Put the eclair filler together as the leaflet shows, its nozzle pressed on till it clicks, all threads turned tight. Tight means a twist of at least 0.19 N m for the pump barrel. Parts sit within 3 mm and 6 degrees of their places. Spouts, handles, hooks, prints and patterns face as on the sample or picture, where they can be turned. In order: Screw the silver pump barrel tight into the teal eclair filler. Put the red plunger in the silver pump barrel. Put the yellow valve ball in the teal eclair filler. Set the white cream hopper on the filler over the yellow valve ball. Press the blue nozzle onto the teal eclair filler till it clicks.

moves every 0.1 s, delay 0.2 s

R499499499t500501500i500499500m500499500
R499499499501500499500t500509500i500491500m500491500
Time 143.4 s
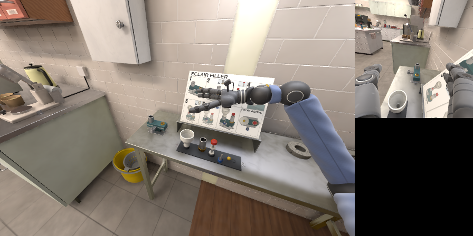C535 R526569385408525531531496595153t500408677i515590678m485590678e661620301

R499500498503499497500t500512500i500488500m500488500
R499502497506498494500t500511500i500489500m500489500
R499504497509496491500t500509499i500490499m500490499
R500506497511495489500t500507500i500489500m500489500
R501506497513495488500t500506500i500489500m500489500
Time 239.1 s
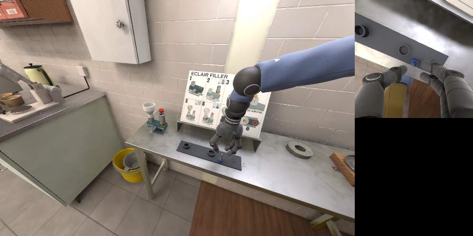C535 R558621351500600500600500499032t500472677i515527678m485526678e648490310

hold
hold
R499503499
R499509499
R499517499
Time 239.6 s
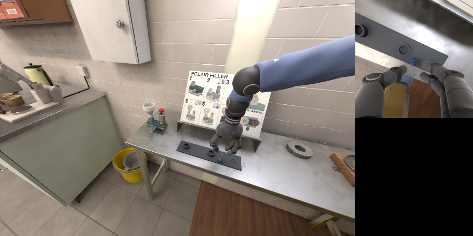C535 R558621351500600500600500499032t500472677i515527678m485526678e648490310

R499523499
R499524499e502515510
R499521499e501513509
R498515499501500500500e503510506
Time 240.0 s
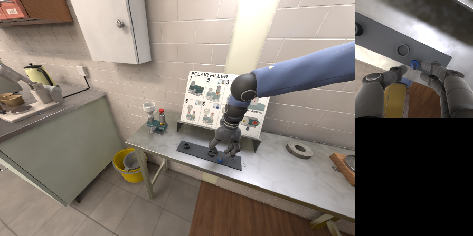C535 R558628351500600499600500499032t500472677i515527678m485526678e648494314

R498510498
R499507498
R499506499
R499503500
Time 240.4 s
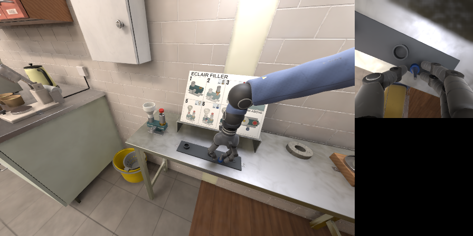C535 R558636351500600500600500499032t500472677i515527678m485526678e647498317

hold
Rt500499500
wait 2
R499499499t500499500
R499498499t500503500i500496500m500497500
Rt500504500m500496500
Ri500496500m500496500
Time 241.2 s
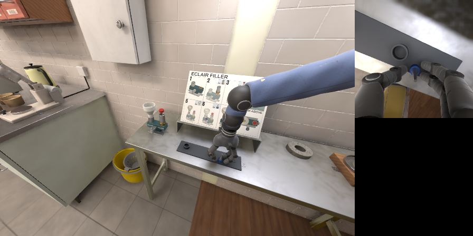C535 R558638351500600500600500499032t500472676i515527678m485526678e647500318

R499498499t500504500i500496500m500496500
Rt500504500i500496500m500496500
Rt500504500i500496500m500496500
Rt500504500i500496500m500496500
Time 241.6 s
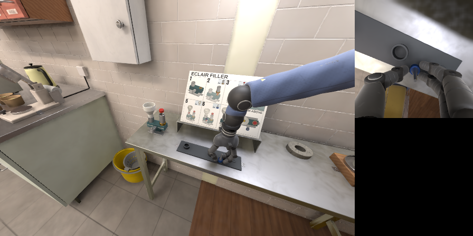C535 R558637351500600500600500499023t500477676i515522678m485522678e647499318

Rt500501500i500496500m500496500
Ri500501500m500500501
Rt500503499i500499499m500498499
Rt500506498i500497499m500497499
Rt500508497i500494498m500495497
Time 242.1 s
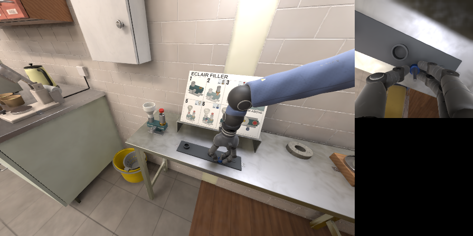C535 R558637351500600500600500499018t500479677i515519678m485519679e647499318

Rm500495498
Ri500494498m500494498
hold
hold
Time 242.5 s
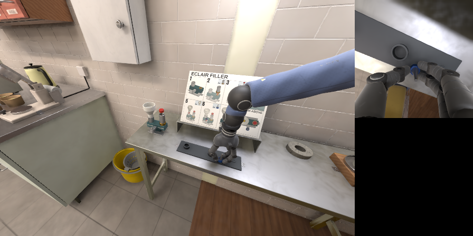C535 R558637351500600500600500499015t500481676i515518678m485519678e647499318

R499491499t500513495i500489496m500489496
R498483500t500522490i500482493m500482493
R494474501500501500500t500527487i500479491m500479491
R487471504m500479491e493483495
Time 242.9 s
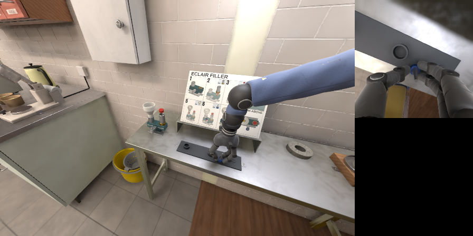C535 R558635351500600500600500499014t500481676i515517677m485518678e647499317

R473477511501502500500e479484508
R459487517501504500500m500478491e468490522
R450493520500505499500e459495531
R449495521501505499500e456497531
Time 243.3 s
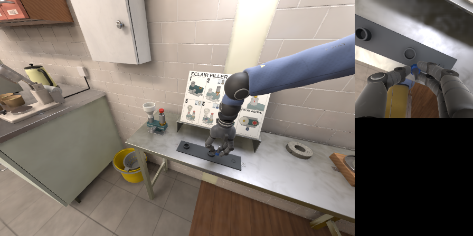C535 R550626355500600501600500496012t500483675i515517677m485518677e642492317

R449495521501505500500e457498528
R449494521502505501500e458499526
R449494521502505500500e457501525
R449495521502505500500e455502523
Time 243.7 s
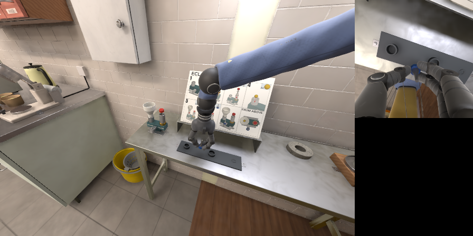C535 R529624363501600501599499489012t500483675i515517677m485518678e623489329

R448495521501505500500e455502521
R448494521501505500500e455503519
R448494521502505500500e455504517
R449495520502505501500e455505515
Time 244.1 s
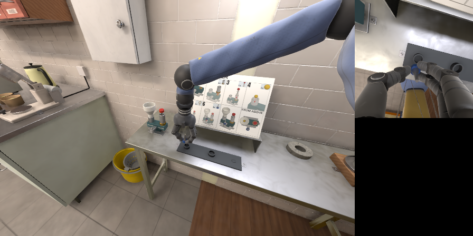C535 R508622373502600502598499481012t500483675i515517677m485518678e602489339

R449494521502505501500e454505514
R449494521502505500500e453506512
R448495521502505500500e452507511
R449495521502505500500e452508509
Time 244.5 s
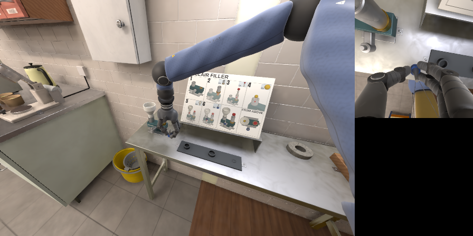C535 R486620382502600504596499474012t500483675i515517677m485518678e582490345

R451494520502505500500e453508507
R455495518502504501500e457508505
R467496513502503501500
R479497508
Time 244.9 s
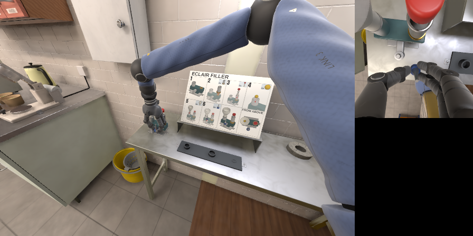C535 R466618391503600505594499467012t500483675i515517677m485518678e561492348

R490498503501501500500
hold
hold
hold
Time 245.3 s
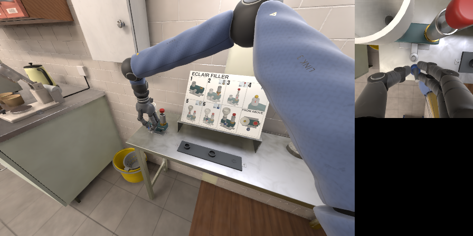C535 R458618394503600506593499464012t500483675i515517677m485518678e551494349

hold
hold
R500499499
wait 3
R500500505499500500500
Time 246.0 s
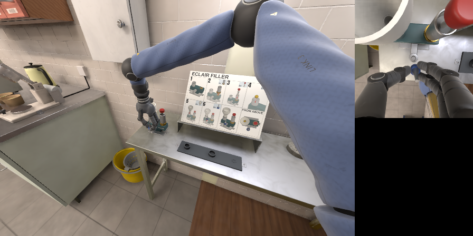C535 R458618394503600507593500464012t500483675i515517677m485518678e551493349

R501502511498500499500
R502503515498501498500
R501505514498501498500
R500507508
